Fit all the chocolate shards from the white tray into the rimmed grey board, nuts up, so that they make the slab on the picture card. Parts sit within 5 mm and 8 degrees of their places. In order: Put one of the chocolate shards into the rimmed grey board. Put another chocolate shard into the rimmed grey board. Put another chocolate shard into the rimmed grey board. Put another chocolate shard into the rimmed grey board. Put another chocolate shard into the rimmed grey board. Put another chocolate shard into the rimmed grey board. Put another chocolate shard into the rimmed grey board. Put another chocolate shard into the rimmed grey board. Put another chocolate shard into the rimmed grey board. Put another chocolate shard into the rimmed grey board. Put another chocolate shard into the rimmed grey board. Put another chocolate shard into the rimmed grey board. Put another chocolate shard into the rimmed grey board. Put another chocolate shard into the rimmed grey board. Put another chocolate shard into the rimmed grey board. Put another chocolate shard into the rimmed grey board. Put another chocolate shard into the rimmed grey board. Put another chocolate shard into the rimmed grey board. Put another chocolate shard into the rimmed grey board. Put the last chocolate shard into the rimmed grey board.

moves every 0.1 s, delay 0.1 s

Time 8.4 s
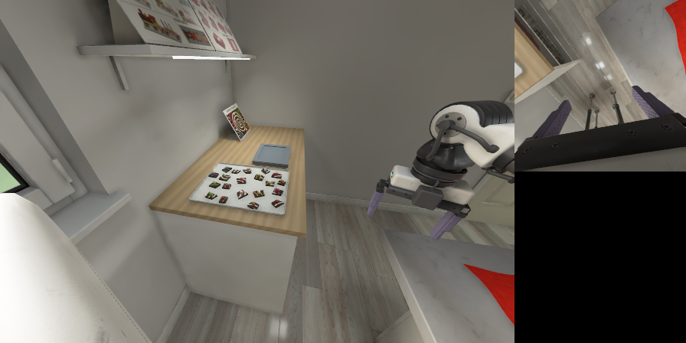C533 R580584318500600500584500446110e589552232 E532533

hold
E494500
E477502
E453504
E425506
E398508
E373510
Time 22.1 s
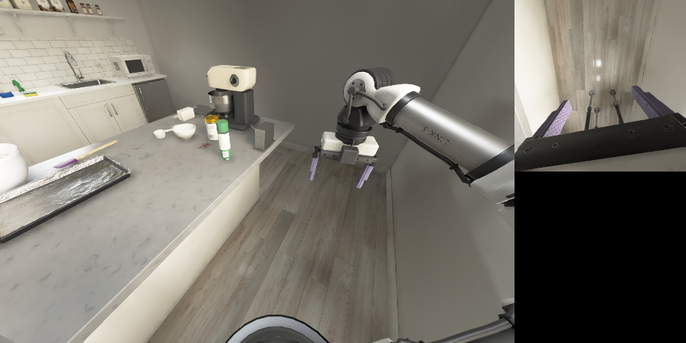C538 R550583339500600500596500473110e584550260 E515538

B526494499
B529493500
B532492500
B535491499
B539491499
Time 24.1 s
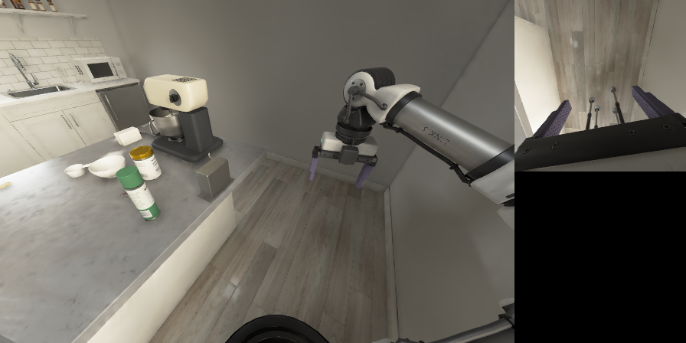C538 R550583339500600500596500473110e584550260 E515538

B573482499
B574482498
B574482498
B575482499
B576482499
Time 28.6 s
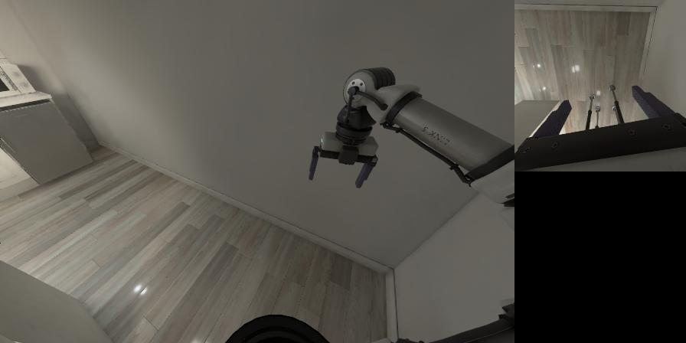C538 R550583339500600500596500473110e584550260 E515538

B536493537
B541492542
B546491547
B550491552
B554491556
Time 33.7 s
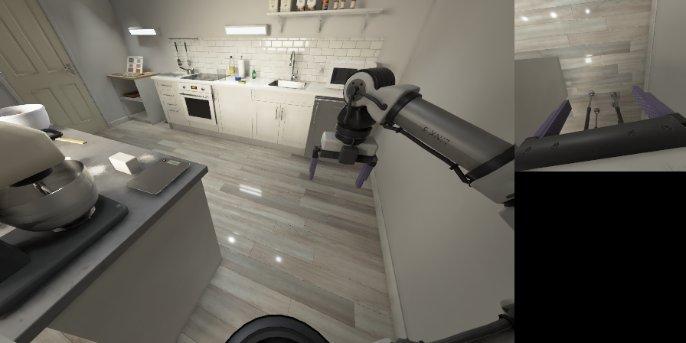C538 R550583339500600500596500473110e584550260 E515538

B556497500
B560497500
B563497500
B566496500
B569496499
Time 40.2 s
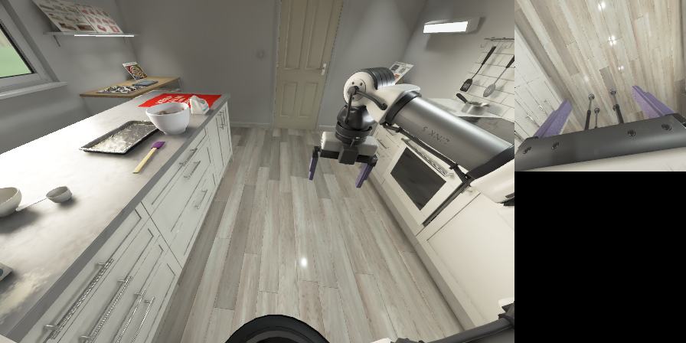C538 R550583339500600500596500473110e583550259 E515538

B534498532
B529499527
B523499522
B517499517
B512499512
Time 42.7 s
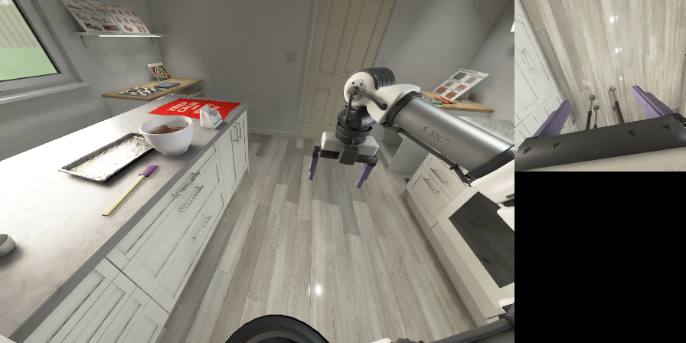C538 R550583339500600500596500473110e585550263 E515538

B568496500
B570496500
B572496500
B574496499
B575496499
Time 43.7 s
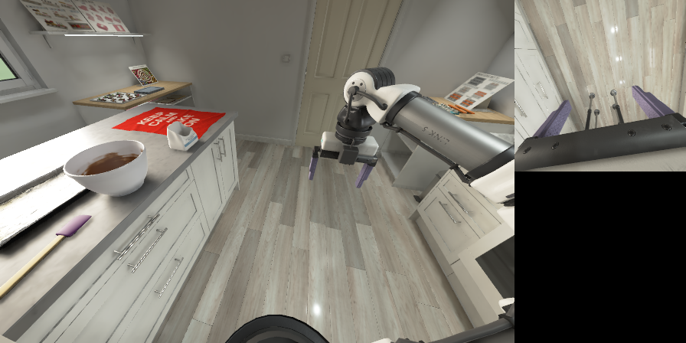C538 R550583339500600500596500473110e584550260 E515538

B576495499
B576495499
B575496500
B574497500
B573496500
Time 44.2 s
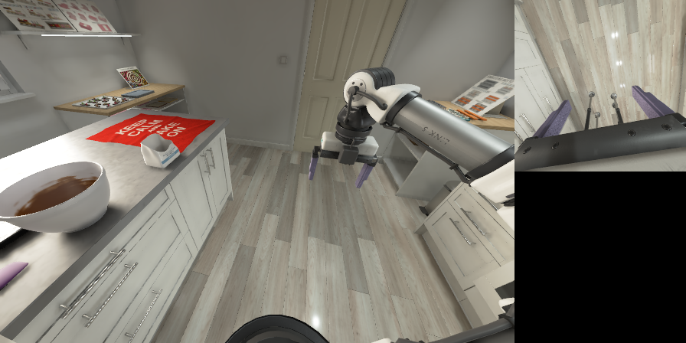C538 R550583339500600500596500473110e583550260 E515538

B572496500
B570496500
B567497500
B565497500
B562496500
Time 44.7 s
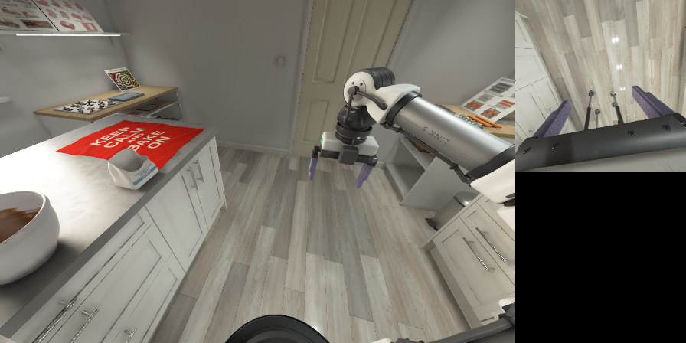C538 R550583339500600500596500473110e584550259 E515538

B560496499
B557497499
B554498500
B550497500
B547497500
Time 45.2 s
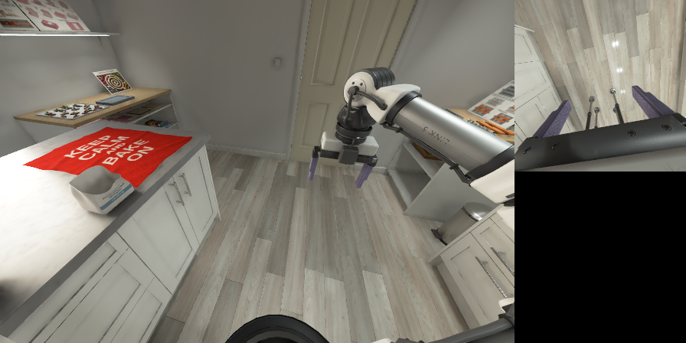C538 R550583339500600500596500473110e584550259 E515538

B544498500
B540498500
B536498500
B531498500
B527499500
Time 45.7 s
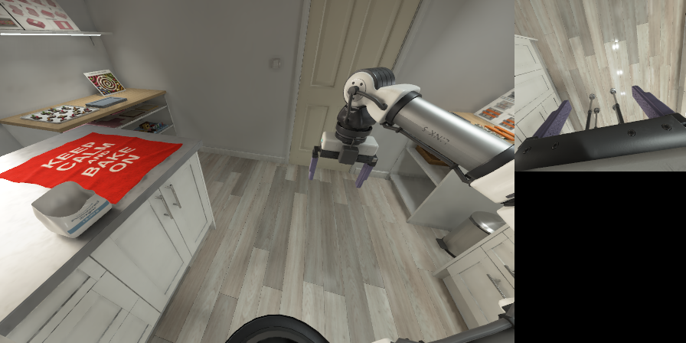C538 R550583339500600500596500473110e584550259 E515538

B523499500
B520499500
B515499500
B510499500
B506500500
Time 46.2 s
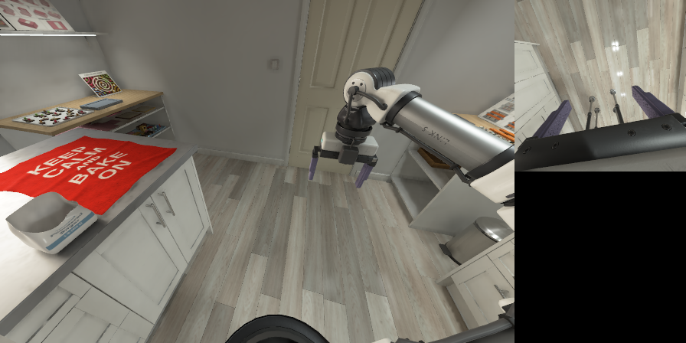C538 R550583339500600500596500473110e583550259 E515538

hold
B504500500
B510499500
B517499500
B522499500
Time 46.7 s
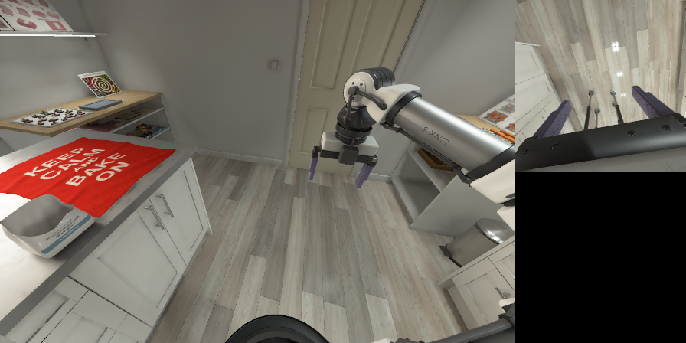C538 R550582340500600501596500473110e584550260 E515538

B528498500
B533498500
B539498500
B544498500
B549497500
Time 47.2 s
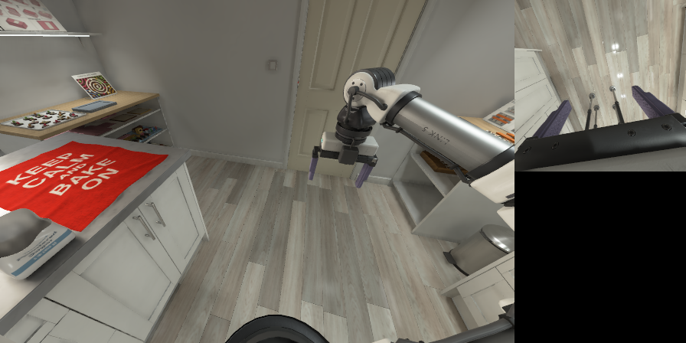C538 R550583339500600500596500473110e584550260 E515538

B552497500
B556497500
B560497500
B564497500
B567496499
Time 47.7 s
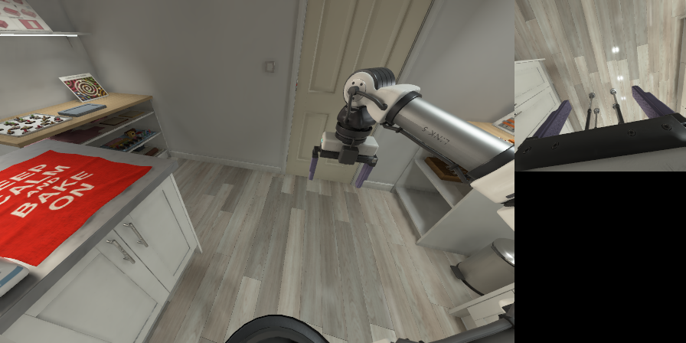C538 R550583339500600500596500473110e584550260 E515538

B570496499
B572496500
B573496500
B574496500
B575496500
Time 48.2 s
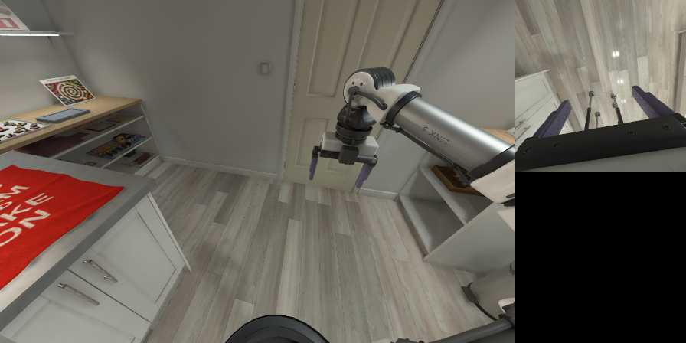C538 R550583339500600500596500473110e584550260 E515538

B575496500
B575496500
B574496500
B573496500
B571496500
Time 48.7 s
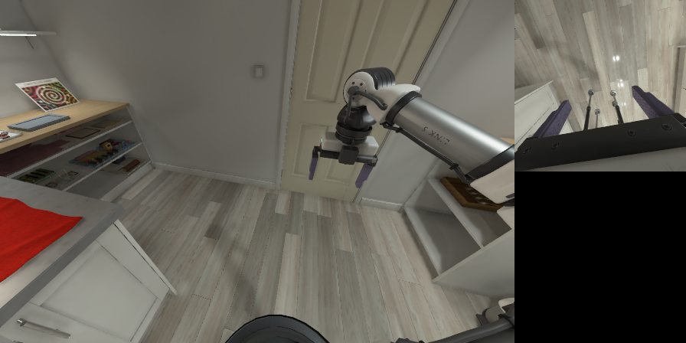C538 R550583339500600500596500473110e584550260 E515538

B569497500
B567497500
B564497500
B560496500
B556497500
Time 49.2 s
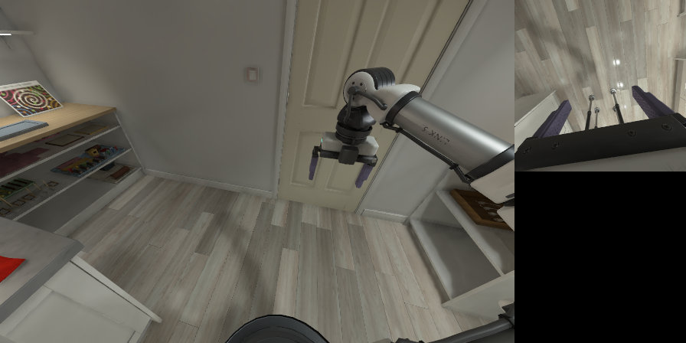C538 R550583339500600500596500473110e584550259 E515538

B552497500
B547498500
B542498500
B538498500
B533498500
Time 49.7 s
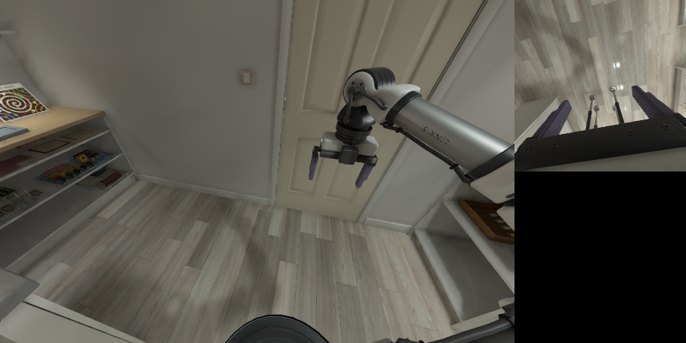C538 R550583339500600500596500473110e584550259 E515538

B527498500
B520499500
B515499500
B509500500
B504500500
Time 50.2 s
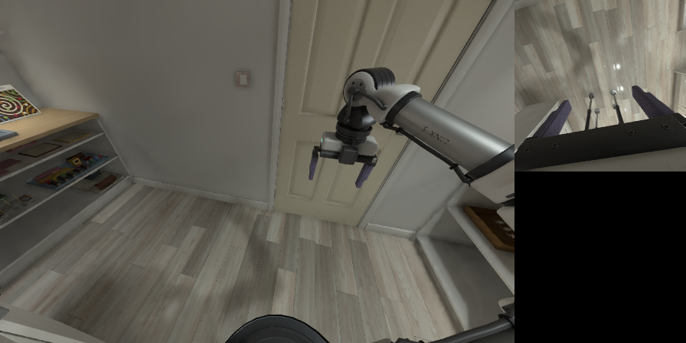C538 R550583339500600500596500473110e584550260 E515538

B505499503
B513497509
B523496516
B532495522
B540494527
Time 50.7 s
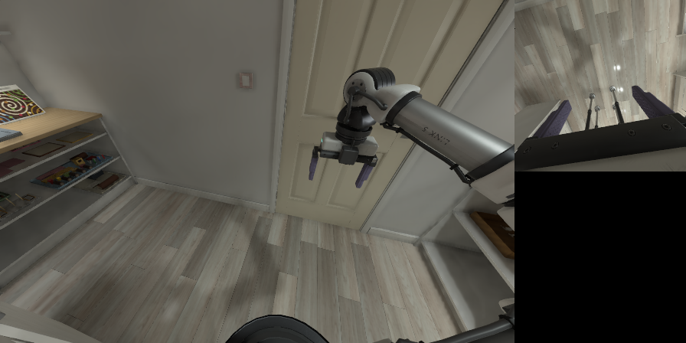C538 R550583339500600501596500473110e584550260 E515538

B548493532
B554493537
B559492541
B563491544
B567491546
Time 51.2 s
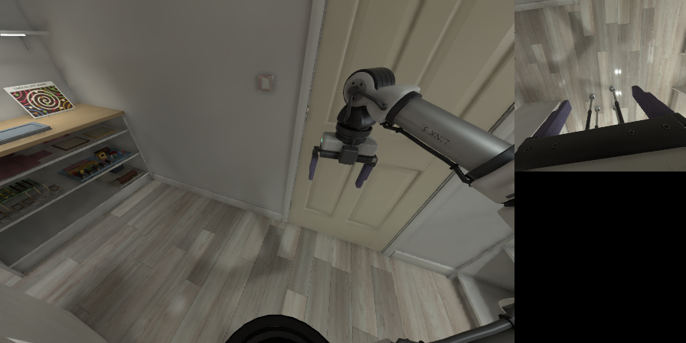C538 R550583339500600500596500473110e584550260 E515538

B570491548
B571491549
B570491549
B568491547
B566491545
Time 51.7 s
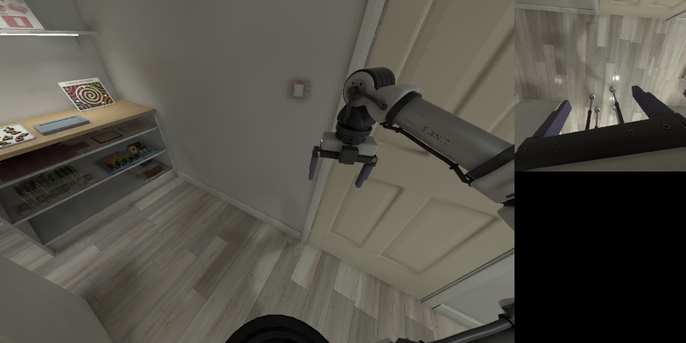C538 R550583339500600500596500473110e583550260 E515538

B562492543
B557493540
B552493536
B545493531
B537494526
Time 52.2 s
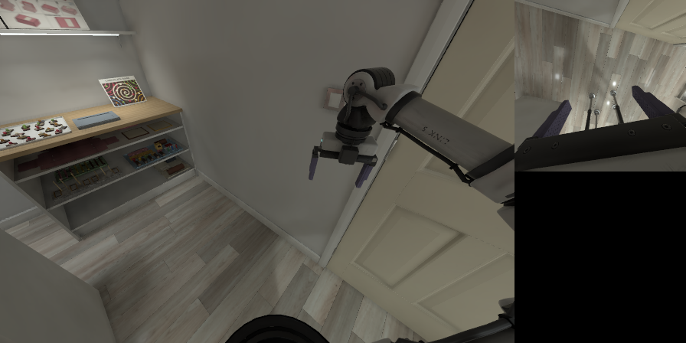C538 R550583339500600500596500473110e584550260 E515538

B529496520
B520497514
B511498508
hold
hold
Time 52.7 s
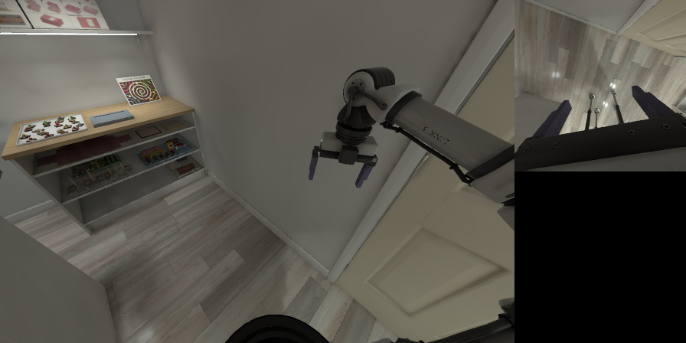C538 R550583339500600500596500473110e584550259 E515538

hold
hold
hold
B501500501
B506500506
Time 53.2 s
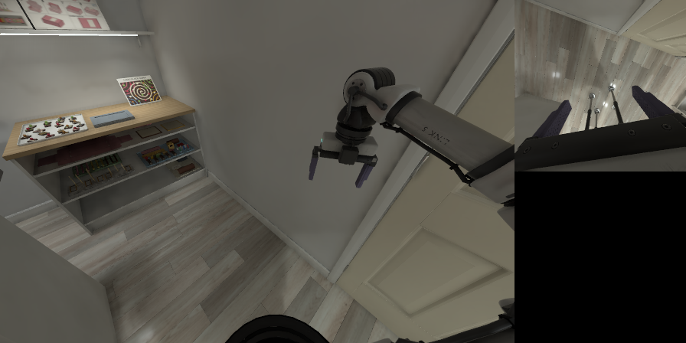C538 R550583339500600500596500473110e584550260 E515538

B513500513
B521501520
B529501527
B536502534
B542502540
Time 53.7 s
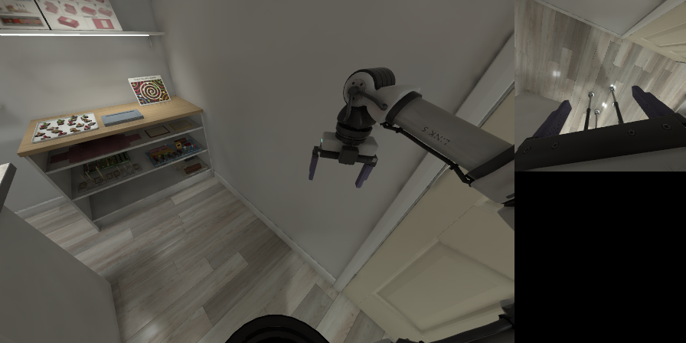C538 R550583339500600500596500473110e584550260 E515538

B547503546
B553503552
B558504557
B562505560
B565505564
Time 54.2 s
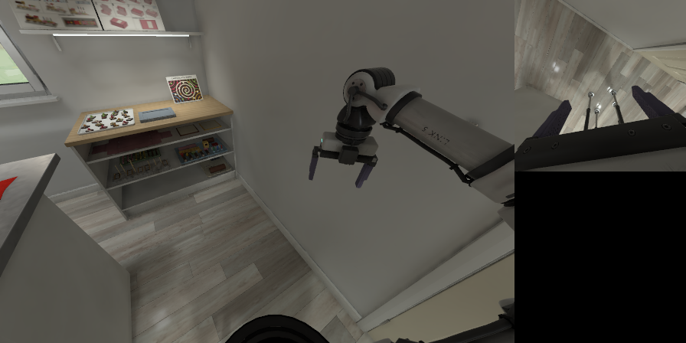C538 R550583339500600500596500473110e584550260 E515538

B569505567
B571506569
B573506571
B573506572
B573506571
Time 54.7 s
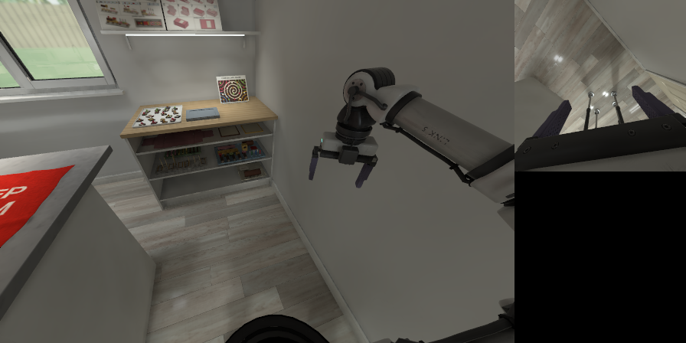C538 R550583339500600500596500473110e583550260 E515538

B572506570
B571506569
B568506567
B565505564
B561504560
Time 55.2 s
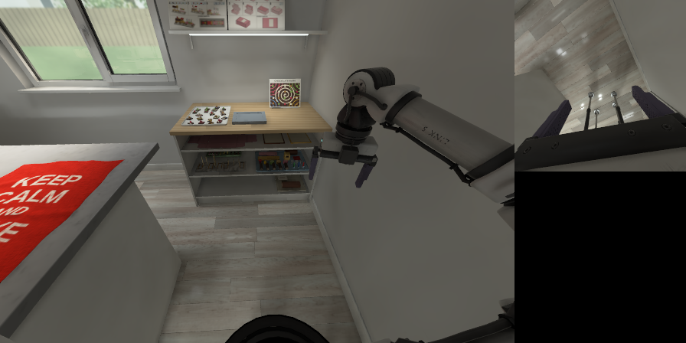C538 R550583339500600500596500473110e583550259 E515538

B557504555
B552503550
B547503545
B540502540
B534501533
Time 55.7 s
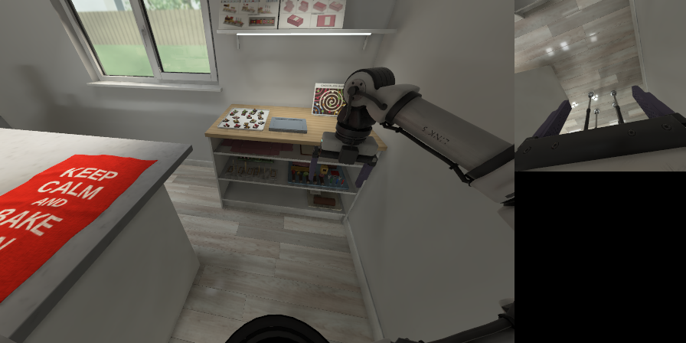C538 R550583339500600500596500473110e584550259 E515538

B527501526
B520501519
B512500512
hold
B505500501
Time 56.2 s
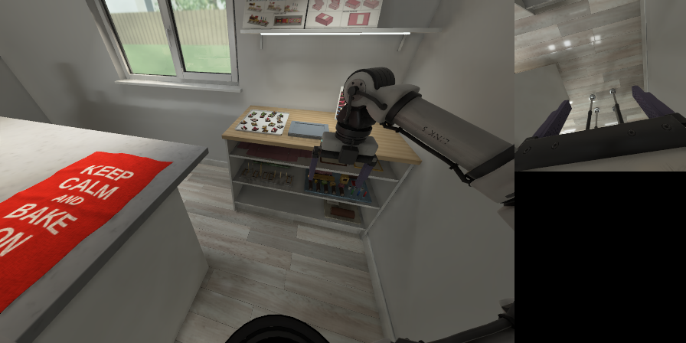C538 R550583339500600500596500473110e584550259 E515538

B511501501
B521501502
B530501503
B539501503
B546502504
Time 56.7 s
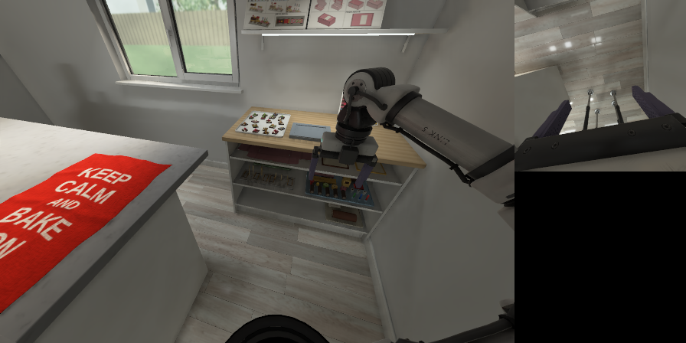C538 R550583339500600500596500473110e584550260 E515538

B552503504
B557503505
B562502505
B566502506
B569503506
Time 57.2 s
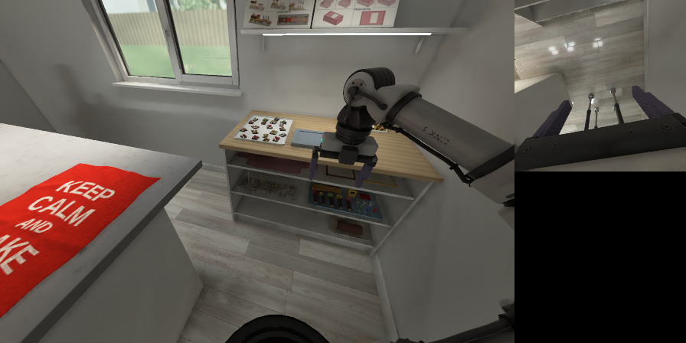C538 R550583339500600500596500473110e584550260 E515538

B571504506
B571503506
B571503506
B569503506
B567503506
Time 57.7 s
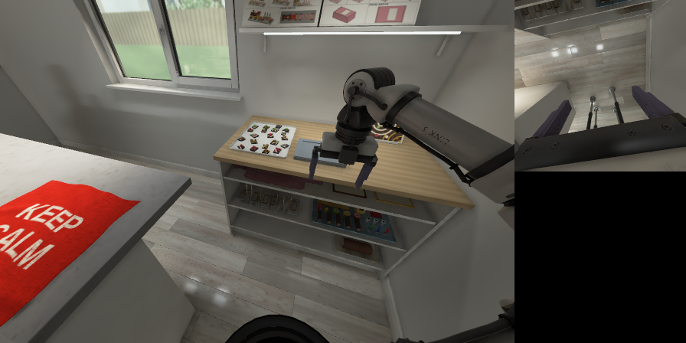C538 R550583339500600500596500473110e584550260 E515538

B563503505
B558503505
B553502504
B547502504
B539501503
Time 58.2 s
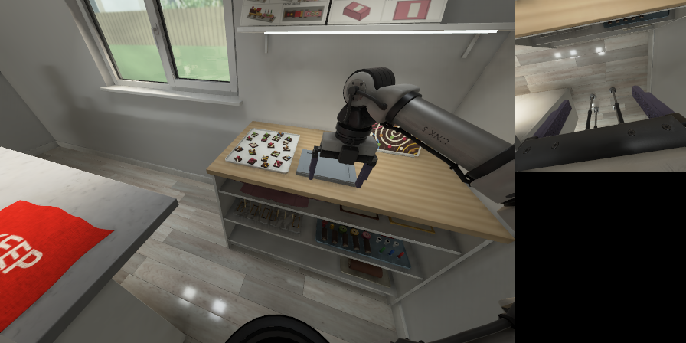C538 R550583339500600500596500473110e584550259 E515538

B531501503
B523501502
B514501501
B506500500
hold
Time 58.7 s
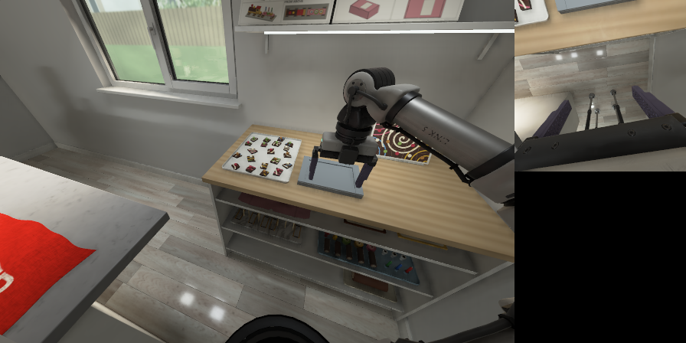C538 R550583339500600500596500473110e584550259 E515538

hold
hold
hold
hold
hold
B502500500
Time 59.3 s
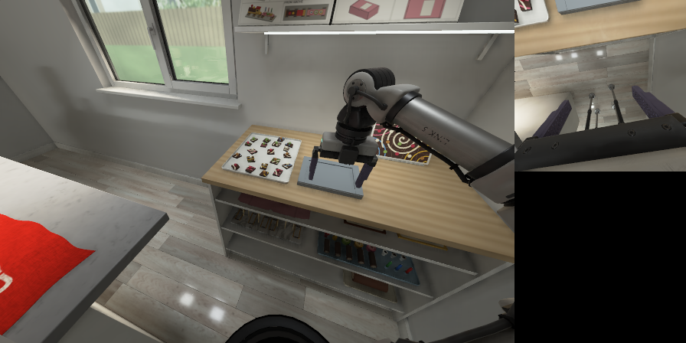C538 R550583339500600500596500473110e584550260 E515538

B509501501
B520502502
B532502503
B542503505
B550504506
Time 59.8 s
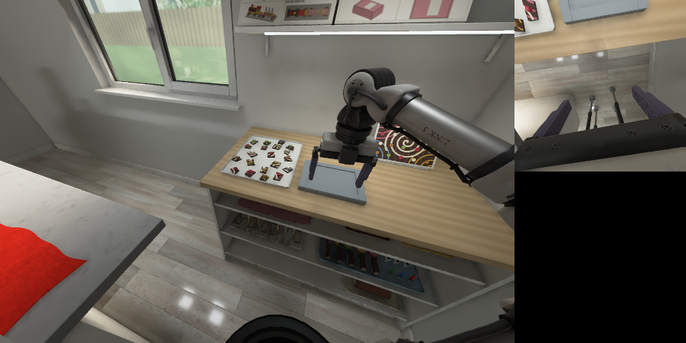C538 R550583339500600500596500473110e583550257 E515538

B556505506
B561505506
B566505507
B568506507
B568506507
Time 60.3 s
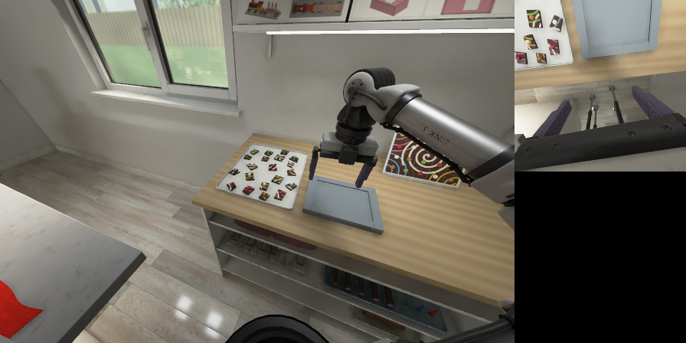C538 R550583339500600500596500473110e583550256 E515538

B567506507
B564505507
B559505507
B553504506
B545504505
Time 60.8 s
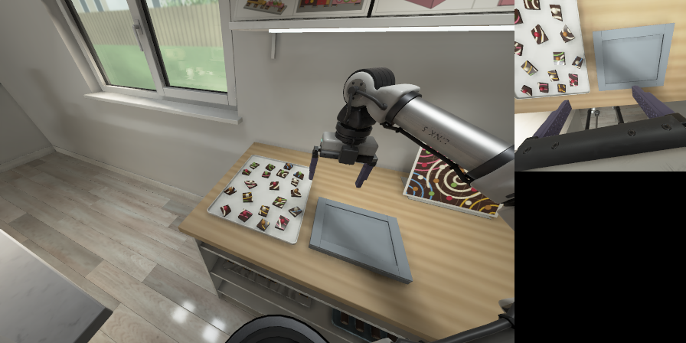C538 R550583339500600500596500473110e583550256 E515538

B536503504
B526502503
B515501501
hold
hold
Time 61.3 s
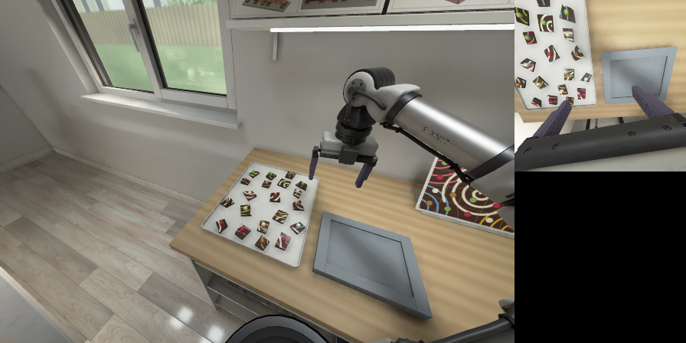C538 R550583339500600500596500473110e583550259 E515538

hold
hold
hold
hold
hold
E487502
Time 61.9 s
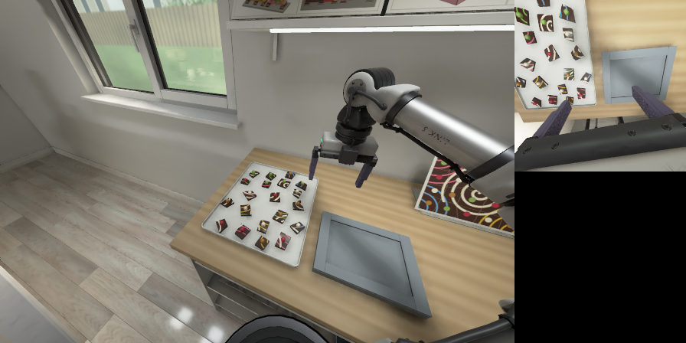C538 R550583339500600500596500473110e584550260 E515538

E462506
E433512
E416515
E421514
E447509
